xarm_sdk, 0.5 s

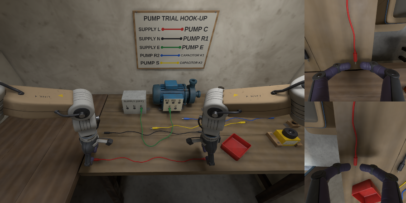R 410 -238 821, 0 -15 -99, 100 0 0, 19, tips 0 -18 130, 0 18 130. L 408 258 820, 0 15 -99, -100 0 0, 20, tips 0 19 130, 0 -18 131. Base. Head 0 40. Camera 104 0 1392, 76 0 -65, 0 -100 0
right.set_servo_cartesian([410.3, -238.1, 820.9, -179.8, 8.7, 90.0])
right.set_gripper_position(129)
right.move_thumb(0.0, -18.2, 129.9)
right.move_index(0.0, 17.6, 130.3)
left.set_servo_cartesian([408.2, 257.7, 820.3, 179.9, 8.6, -90.1])
left.set_gripper_position(133)
left.move_thumb(0.0, 18.5, 130.4)
left.move_index(0.0, -17.7, 130.6)
base.move(0.0, 0.0, 0.0)
head.move(-0.1, 40.1)

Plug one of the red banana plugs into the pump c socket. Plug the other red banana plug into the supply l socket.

right.set_servo_cartesian([411.7, -246.3, 781.7, -180.0, 8.7, 90.7])
right.move_thumb(0.0, -17.8, 129.2)
right.move_index(0.0, 17.7, 130.3)
left.set_servo_cartesian([408.3, 257.1, 782.1, 179.9, 8.6, -90.1])
left.set_gripper_position(132)
left.move_index(0.0, -17.3, 130.4)
